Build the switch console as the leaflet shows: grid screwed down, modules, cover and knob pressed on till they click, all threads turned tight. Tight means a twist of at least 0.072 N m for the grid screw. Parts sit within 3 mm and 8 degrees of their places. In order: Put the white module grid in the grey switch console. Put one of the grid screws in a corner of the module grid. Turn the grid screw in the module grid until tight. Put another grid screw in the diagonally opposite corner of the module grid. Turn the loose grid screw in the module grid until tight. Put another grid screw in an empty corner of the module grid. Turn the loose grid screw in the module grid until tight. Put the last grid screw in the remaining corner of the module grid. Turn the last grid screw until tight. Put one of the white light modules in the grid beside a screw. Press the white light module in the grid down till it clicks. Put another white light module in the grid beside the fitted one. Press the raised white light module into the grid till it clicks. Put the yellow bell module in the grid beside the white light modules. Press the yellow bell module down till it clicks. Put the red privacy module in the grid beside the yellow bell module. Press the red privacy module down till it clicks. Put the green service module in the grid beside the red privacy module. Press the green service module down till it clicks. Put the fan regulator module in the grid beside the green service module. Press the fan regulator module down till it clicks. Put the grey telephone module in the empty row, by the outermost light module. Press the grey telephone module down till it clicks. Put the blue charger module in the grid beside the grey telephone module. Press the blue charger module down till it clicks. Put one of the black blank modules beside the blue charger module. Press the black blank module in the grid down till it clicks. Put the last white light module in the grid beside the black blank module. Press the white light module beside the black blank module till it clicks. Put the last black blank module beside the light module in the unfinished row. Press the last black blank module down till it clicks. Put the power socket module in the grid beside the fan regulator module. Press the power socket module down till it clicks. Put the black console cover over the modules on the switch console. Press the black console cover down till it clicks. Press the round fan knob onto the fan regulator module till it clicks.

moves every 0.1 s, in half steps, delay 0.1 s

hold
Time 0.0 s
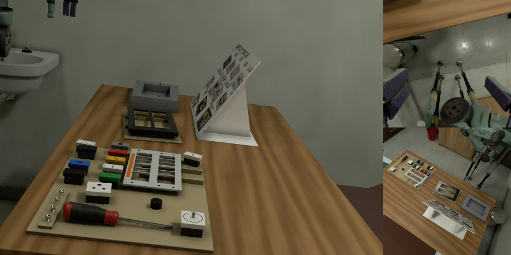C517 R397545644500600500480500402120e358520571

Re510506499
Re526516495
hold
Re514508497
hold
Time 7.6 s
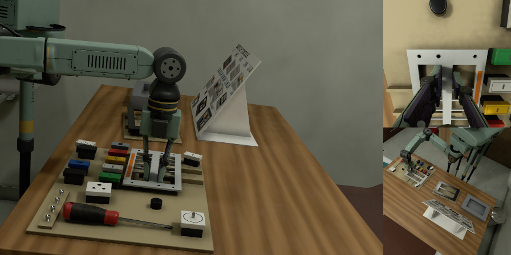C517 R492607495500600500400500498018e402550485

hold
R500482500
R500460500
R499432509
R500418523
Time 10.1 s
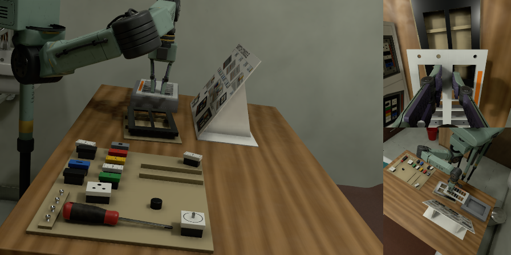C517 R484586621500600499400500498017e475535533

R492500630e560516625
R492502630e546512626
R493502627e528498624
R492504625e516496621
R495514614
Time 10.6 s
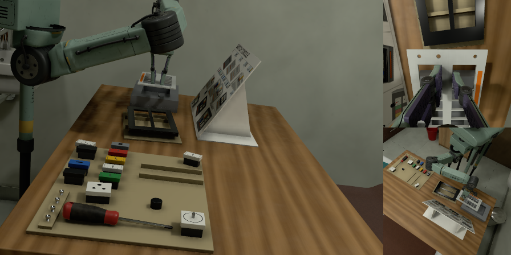C517 R481587659500600499400500498017e485536566

R497522596
R498532573
R499538551
R503536527
R503526508
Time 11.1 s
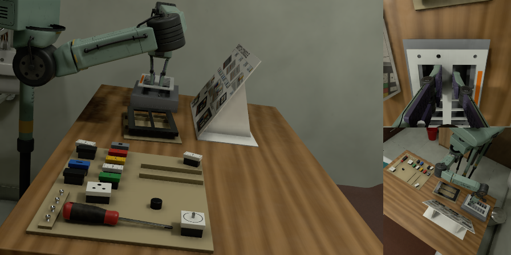C517 R480594673500600500400500498017e486539583

hold
R502504499
hold
R500500500
hold
R500506500
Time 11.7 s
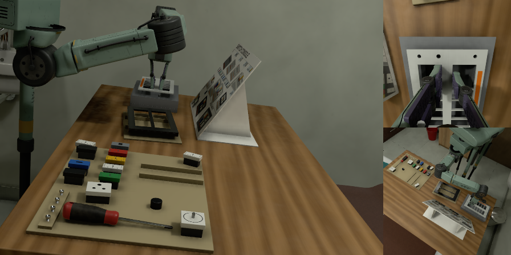C517 R480596673500600500400500498017e487540583

R500512500
R500514500
R500510500
R500508500
R500508500
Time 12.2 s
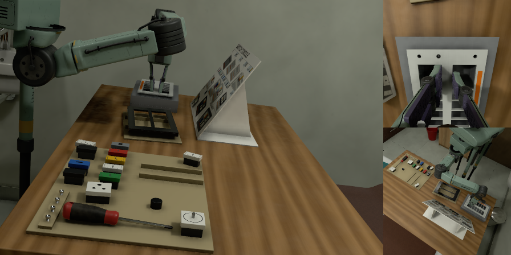C517 R480599673500600500400500498017e487542583

R500508500
R500508500
R500506500
hold
hold
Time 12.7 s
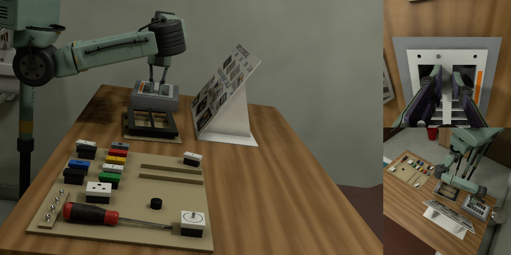C517 R480601673500600500400500498017e487542583

R500502500500500500511
hold
hold
hold
hold
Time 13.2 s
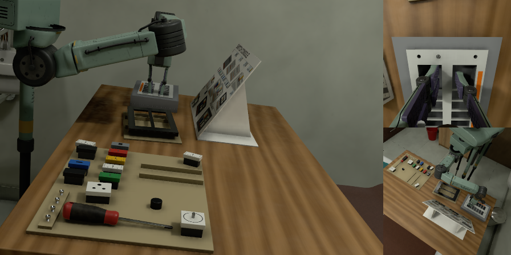C517 R480601673500600500400500498029e487542583

hold
R500480500
R501460496500500500488
R502440476
R501432449500498500500
R502446413500496500500
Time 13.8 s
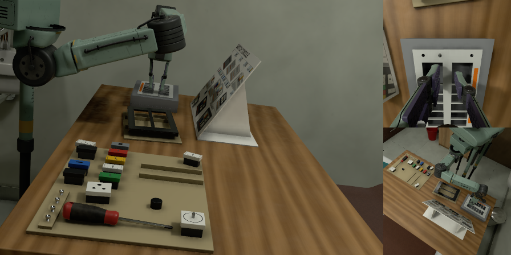C517 R481590668500600500400500497016e486537578

R503466385500492500500
R502484370498492501500
R499494367498490501500
R497500368498490501500
R496502366498490501500
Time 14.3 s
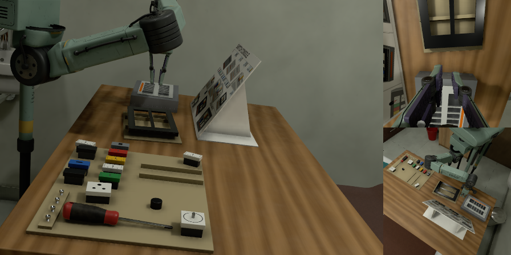C517 R481585639501600501400501491017e482537546

R495502364498490501500e458534377
R492500367497490503500
R492500365497490503500e432530382
R490502366498490501500e409512383
R487502365498490501500e384494385
